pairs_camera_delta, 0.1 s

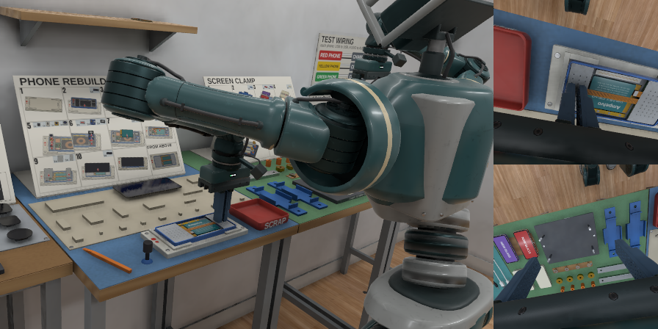R 320 -159 1214, -12 94 31, -73 13 -67, 110. L -59 116 1013, -12 94 31, -73 12 -67, 5. Base. Camera 460, 11 -94 -31

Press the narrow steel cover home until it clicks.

R: position x=-1 y=+0 z=+1 rotation rx=-0.1 ry=+0.0 rz=-0.1 | L: position x=-1 y=+5 z=+1 rotation rx=-0.2 ry=+0.0 rz=-0.3 grip=+3 | base forward=+0 left=+0 turn_left=+0.0
